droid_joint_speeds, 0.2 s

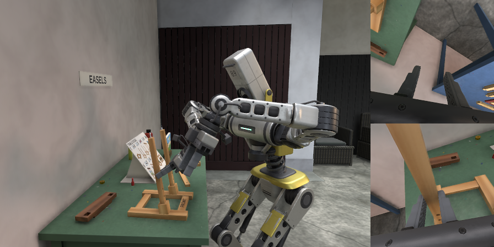R joints 109 -13 -119 72 69 -91 121, 552 18 864, 68 -47 -56, -58 -81 -2, 23. L joints 121 52 -108 87 99 -69 24, 570 278 967, 48 -14 -86, 19 98 -5, 44. Torso joints 250. Base. Camera 874 893 1198, -44 -89 -14, -89 45 -1

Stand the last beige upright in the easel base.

[0.03, 0.00, 0.01, 0.03, -0.01, -0.03, 0.01, 1.00, 0.01, 0.00, 0.00, 0.01, 0.00, 0.00, 0.01, 0.60, -0.001, 0.000, 0.000, 0.00]
